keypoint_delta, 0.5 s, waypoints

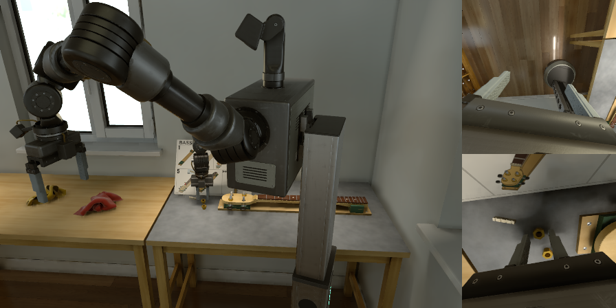R -163 857 1516, 0 100 0, 100 0 1, 37. L -402 359 706, 0 100 0, 39 0 92, 110. Base. Camera 1692, -1 38 93, 100 2 0

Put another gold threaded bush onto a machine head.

R500512500499499501499499500 L500500500 B500500500
